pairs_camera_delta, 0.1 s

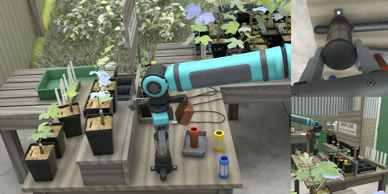R 53 140 1204, 9 85 52, -10 -51 85, 50. Camera 893, -9 -85 -52

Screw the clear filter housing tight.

position x=+2 y=+0 z=+0 rotation rx=-0.8 ry=-7.4 rz=-4.6 grip=+10
